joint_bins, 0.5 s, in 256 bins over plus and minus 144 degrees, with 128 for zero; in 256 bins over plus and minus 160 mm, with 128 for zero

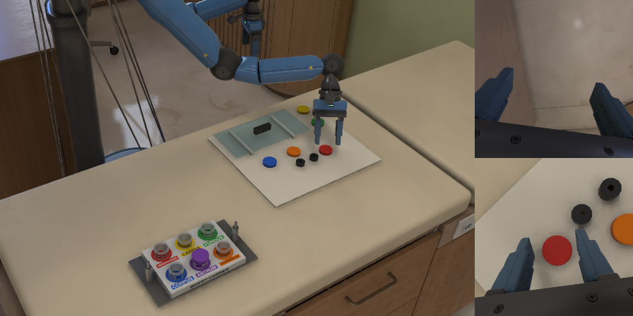R joints 25 38 64 -30 -97 -102, 563 -559 833, -15 -48 -87, -95 31 0, 52. L joints -18 22 93 0 -115 18, 530 67 816, 0 0 -100, 0 100 0, 94. Torso joints 598. Base. Camera -171 -1821 1925, 26 73 -63, 95 -30 4

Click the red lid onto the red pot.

128 128 125 128 131 130 140 128 128 128 128 128 128 255 128 128 128 128
